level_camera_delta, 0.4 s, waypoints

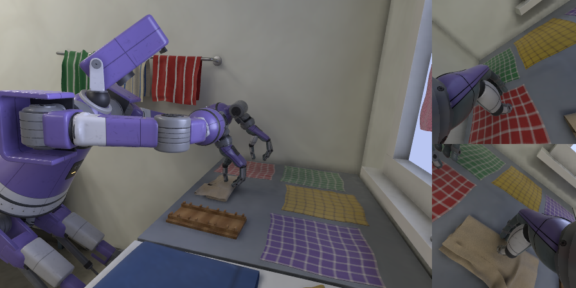R 76 346 979, -19 98 11, 94 21 -27, 18, tips 15 31 124, 21 63 126, 4 64 125, -12 64 121. L 205 294 1156, 0 100 0, -99 0 11, 30, tips 15 -24 124, 21 -69 126, 4 -69 125, -13 -69 122. Base. Camera 1157, 1 21 98, 100 -6 0

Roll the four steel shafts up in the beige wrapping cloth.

R482499505500500500501t500500501i500500500m500500500r500501500 L500500500500500500501t500500500m500499500r500499501 B500500500
